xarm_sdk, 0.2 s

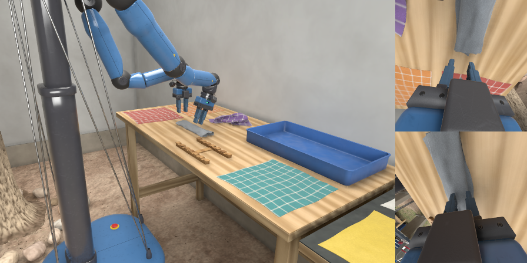R 523 2 41, -36 0 -93, 93 0 -36, 23. L 507 143 71, -1 0 -100, -100 0 1, 32. Base. Camera -263 -1201 478, 52 79 -32, 84 -54 1
right.set_servo_cartesian([522.7, 2.2, 41.1, -158.9, -0.3, 90.2])
right.set_gripper_position(207)
left.set_servo_cartesian([507.2, 143.1, 71.3, 179.6, 0.1, -90.0])
left.set_gripper_position(290)
base.move(0.0, 0.0, 0.0)

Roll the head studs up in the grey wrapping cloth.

right.set_servo_cartesian([526.6, 5.8, 38.7, -158.2, -0.4, 90.2])
left.set_servo_cartesian([507.4, 143.1, 71.0, 179.6, 0.1, -90.1])
